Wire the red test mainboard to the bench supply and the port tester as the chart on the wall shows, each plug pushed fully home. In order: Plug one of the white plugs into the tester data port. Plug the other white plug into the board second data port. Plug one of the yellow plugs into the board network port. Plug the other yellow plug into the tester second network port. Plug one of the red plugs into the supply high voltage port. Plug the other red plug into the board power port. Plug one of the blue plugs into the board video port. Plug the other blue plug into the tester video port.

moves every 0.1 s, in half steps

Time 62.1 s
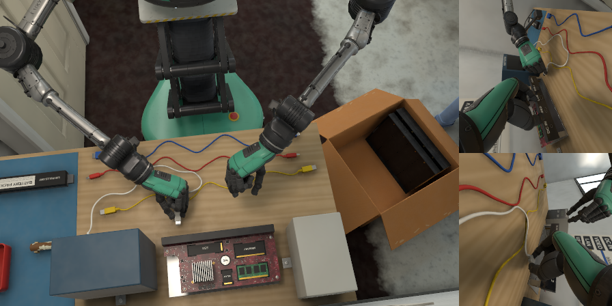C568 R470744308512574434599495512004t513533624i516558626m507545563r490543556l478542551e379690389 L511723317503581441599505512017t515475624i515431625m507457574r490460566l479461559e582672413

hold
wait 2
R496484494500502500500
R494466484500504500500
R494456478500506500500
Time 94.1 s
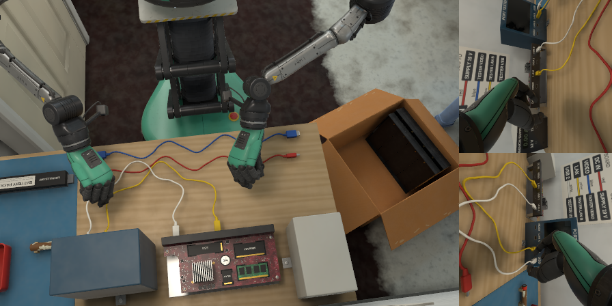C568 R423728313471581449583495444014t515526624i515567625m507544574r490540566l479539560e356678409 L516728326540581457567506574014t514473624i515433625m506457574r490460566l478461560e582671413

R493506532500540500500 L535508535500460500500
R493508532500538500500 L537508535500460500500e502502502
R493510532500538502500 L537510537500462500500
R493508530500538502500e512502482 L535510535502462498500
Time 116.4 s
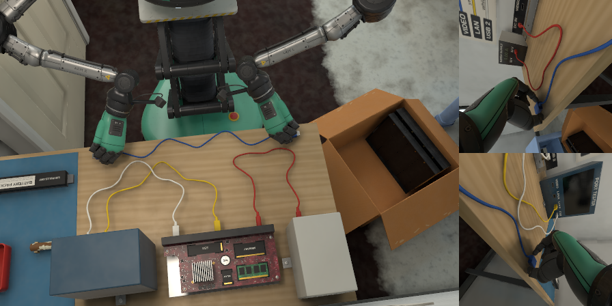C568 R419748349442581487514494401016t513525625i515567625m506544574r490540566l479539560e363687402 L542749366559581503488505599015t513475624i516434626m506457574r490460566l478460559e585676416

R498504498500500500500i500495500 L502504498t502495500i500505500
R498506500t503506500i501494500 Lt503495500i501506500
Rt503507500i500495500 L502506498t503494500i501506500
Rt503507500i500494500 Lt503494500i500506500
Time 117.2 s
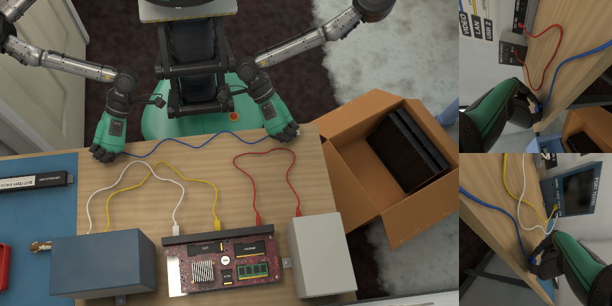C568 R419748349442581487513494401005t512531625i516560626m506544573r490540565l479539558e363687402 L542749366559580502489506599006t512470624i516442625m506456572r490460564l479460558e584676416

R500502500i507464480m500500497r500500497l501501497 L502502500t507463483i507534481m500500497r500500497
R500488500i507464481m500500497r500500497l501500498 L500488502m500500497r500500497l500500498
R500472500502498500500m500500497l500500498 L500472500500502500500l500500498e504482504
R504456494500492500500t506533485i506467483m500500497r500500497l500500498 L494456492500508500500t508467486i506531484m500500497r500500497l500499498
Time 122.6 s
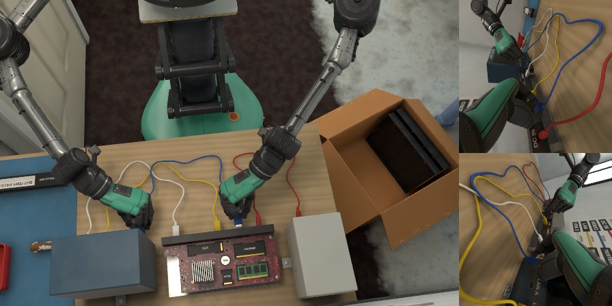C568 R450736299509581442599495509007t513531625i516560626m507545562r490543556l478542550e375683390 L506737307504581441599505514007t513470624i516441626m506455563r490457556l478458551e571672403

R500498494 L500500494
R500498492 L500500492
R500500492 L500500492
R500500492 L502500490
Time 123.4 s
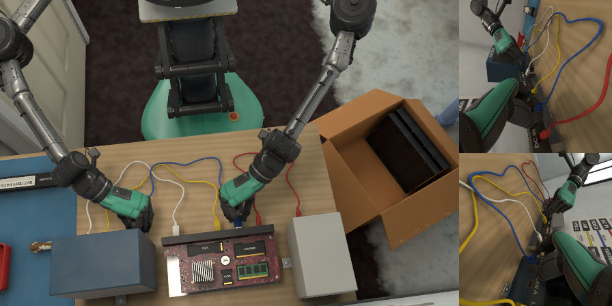C568 R450736297510581442599495509006t513531625i515559626m507545563r490543556l478541551e377684389 L506738305504581441599505514007t514470624i516441626m506455563r490457556l478458551e570674402

Rt504534485i507467483 Lt503465485i507534482
Rt504537483i507465481 Lt503464484i507535480
hold
hold
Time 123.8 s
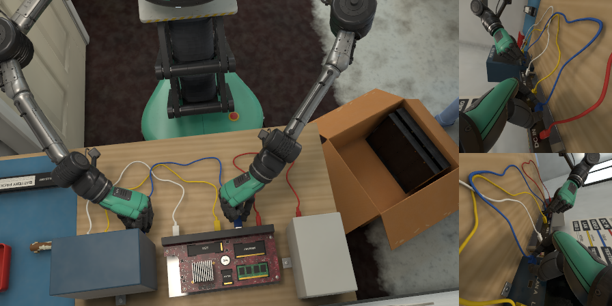C568 R450736297509581442599495509006t513531624i516559626m507545563r490543556l478542551e377684389 L506738305504581441599505514007t513470624i516442626m506455563r490457556l478458551e570674402

R502502490 L502504490
R502502488 L502506488
R502500488 L504502486
R502496486 L504498486
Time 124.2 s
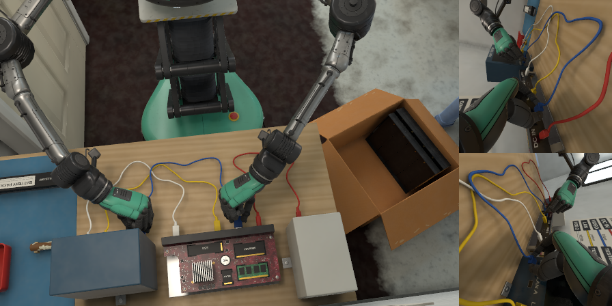C568 R450737297509581442599495509006t513531624i516559626m507545563r490543556l478542551e377684388 L506738304504581441599505514007t513470624i517442625m506455563r490457556l478458551e569675402

R502500486 L504502486
R500506486e506496494 L502506486
R500504486 L502504486
R500498484 L504498484
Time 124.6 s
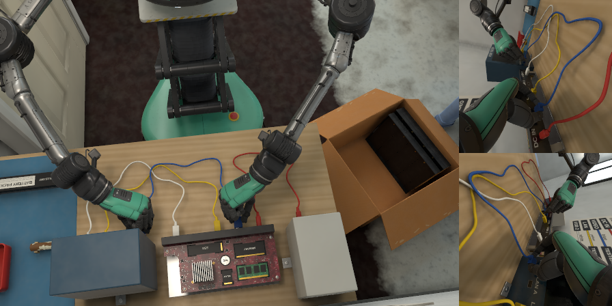C568 R450736296509581442599495509006t513531624i517559626m507545563r490543556l478542551e378683388 L506738304504581441599505514007t513470625i517442625m506455563r490457556l478458551e569675402

R500500484 L504500484
R500506484 L504506484
R500504484 L504504482
R500500482 L504500482
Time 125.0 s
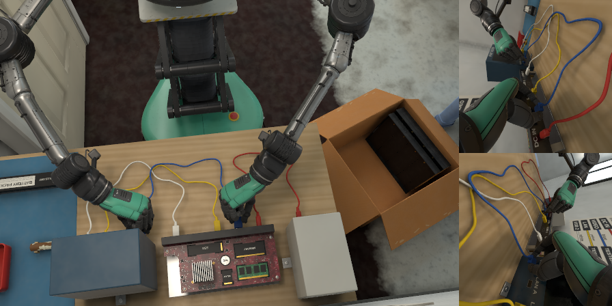C568 R450736296509581442599495509006t513531624i517559626m507545563r490543556l478542551e378684388 L506738304504581442599505514007t513470625i517442625m506455563r490457556l478458551e569675402

R500500482 L504502482
R500506482 L502510484
R500504482 L504506486
R500502482 L504502484
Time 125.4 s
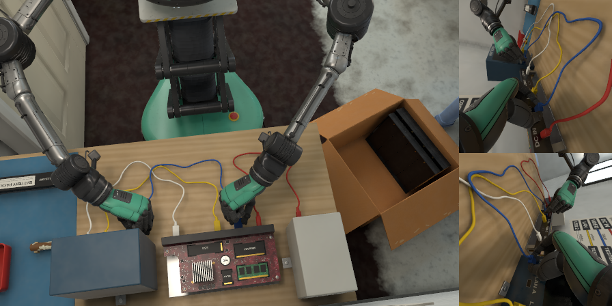C568 R450736295509581442599495509006t514531624i517559626m507545563r490543556l478542551e379684387 L506738303504581441599506514007t513470625i517442625m506455563r490457556l478458551e568676402

hold
R500502486
R500502490 L504504490
R500502494 L504502494
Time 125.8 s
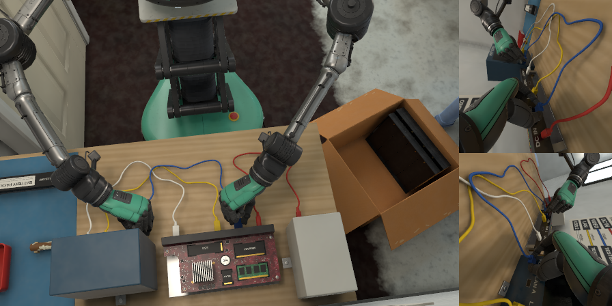C568 R450736295509581442599495509006t513531624i517559626m507545563r490543556l478542551e379684387 L506737303504581441599505514007t514470625i517442625m506455563r490457556l478458551e568676402

R500502494
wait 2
R502500492 L502502492
R504498492
R504500490
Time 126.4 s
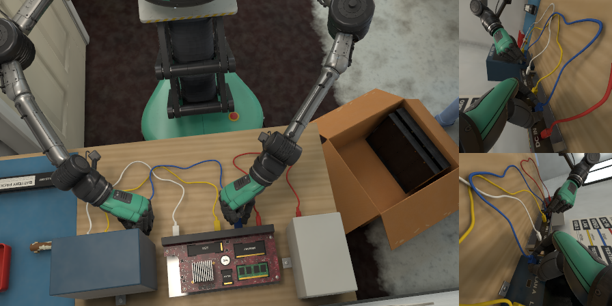C568 R450736295509581442599495509006t513531624i517559626m507545563r490543556l478542551e378684387 L506737303504581441599505514007t513470625i517442625m506455563r490457556l478458551e569675402

R504502490
R502502492
R502500494
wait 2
R502500496t502528489i504472487 L502500496t502471489i504526488
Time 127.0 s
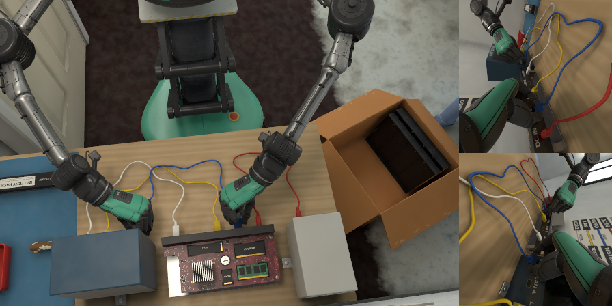C568 R450736295509581442599495509006t513531624i517559626m507545563r490543556l478542551e378684387 L506737303504581441599505514007t513470625i517442625m506455563r490457556l478458551e569675402

R500498500t500510498i501490497 L500500498t500490497i501509497
Rt500499500i500501500 L500500498t500501500i500499500
Rt500499500 Lt500501500
Rt500499500i500502500 Lt500502500i500499500
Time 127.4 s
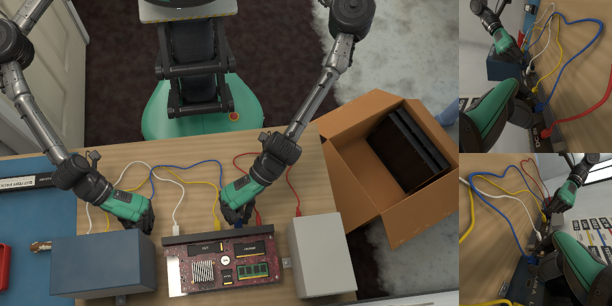C568 R450736295509581442599495509009t513529625i517561626m507545563r490543556l478542551e378683388 L506737303504581441599505514010t513472625i517440626m506455563r490457556l478458551e569675402

Rt500499500i500502500 Lt500502500i500499500
Rt500496499i499505499m500500502r500499501l500499501 Lt500505500i499494500m500500502r500501501l500501501
Rt501493499i499508499m500501504r500500503l501498503 Lt501506500i499490499m500499504r500500503l500500503
Rt502495500m500499506r500499504l501498505 Lt502503500m500500505r500501504l500501504
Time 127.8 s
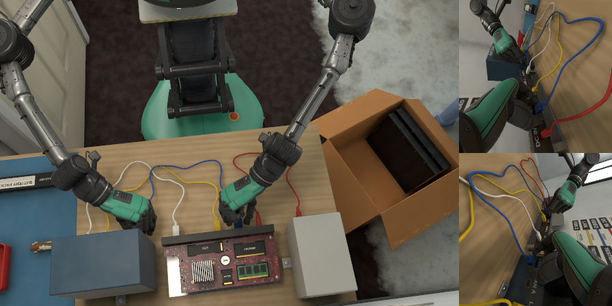C568 R450736295509581442599495509017t514524624i516567625m507546565r490543558l478540553e378683388 L506738303504581441599505514019t513477625i516433625m506455566r490457558l478458553e569675402

Rt501498500i499504500m500500506r500497504l500500504 Li499496500m500502508r500503505l501503504
R500498502t501498500i499503500m499500505r500498506l500500503 L500496502t501500500i499498501m500503505r500502506l501502505
R498486506t501493500i500508500m500499505 L498484506t500506500i499494501m500500503
R496468512t501487500i500513500r500500504l500500502 L500468514t500511500i500488500m500500502r500500504e510468506
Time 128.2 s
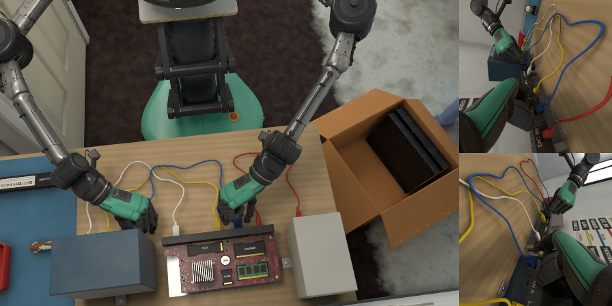C568 R450734296509581442599495509025t515519624i515574625m506544572r490540564l478540557e377683388 L506736304504581441599505514024t515480625i515427626m506456571r490459564l479461558e569674402

R489452526t500487500i500513500m500499503 L503452528t500514500i500486500m500500502l500500502
R483446542l500500502 L507444546m500500502
R473444557r500500501 L511444562m500500502
R469442565 L514442570
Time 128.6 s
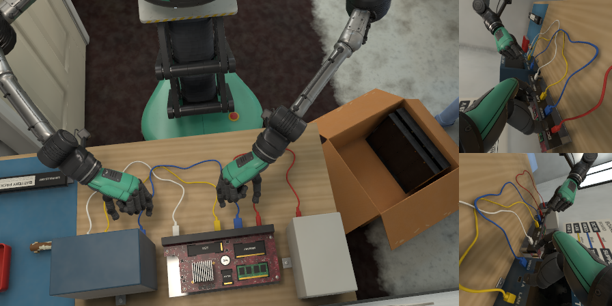C568 R446723305509580441599495509041t515509624i515585625m506544574r490540566l478540559e369678394 L508724314504580441599505514041t515492625i515415626m506457574r490460566l478461560e576664408

R469448561e449472549 L514448568
R473456553l501499501e461476541 L513456558e533462545
R481468540 L511468544
R487478526 L507478528
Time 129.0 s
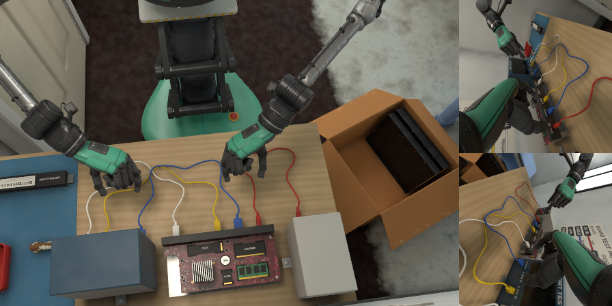C568 R441715315509580441599495509041t515508624i515585625m506544574r490540566l479539560e360673403 L510716325504580441599505514042t515492625i515414626m506457575r490460566l478461560e584656417

R494490512 L504490514
hold
R500500500
L500500500
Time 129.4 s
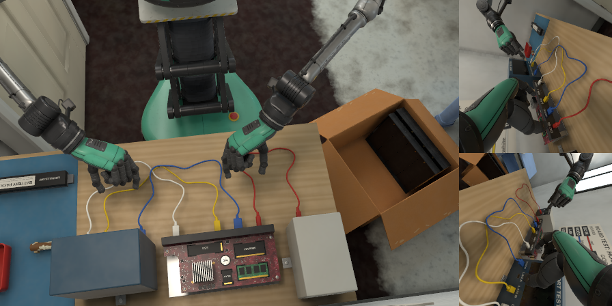C568 R440714316509581442599495509041t515508624i515585625m506544574r490540566l479539560e359673404 L511715326504581441599505514042t515492625i515414626m506457575r490460566l478461560e585656419

hold
hold
hold
hold
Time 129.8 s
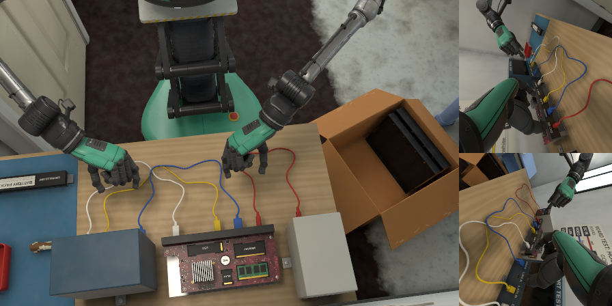C568 R440714316510581442599495509041t515508624i515585625m506544574r490540566l479539560e359673404 L511715326504581441599505514042t515492625i515414626m506457575r490460566l478461560e585656419

hold
hold
hold
hold
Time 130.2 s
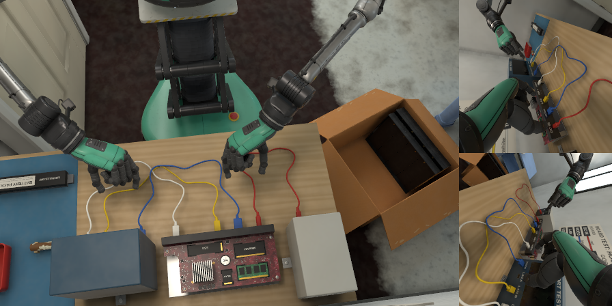C568 R440714316510581442599495509041t515508624i515585625m506544574r490540566l479539560e359673404 L511715326504581441599505514042t515492625i515414626m506457575r490460566l478461560e585656419

done
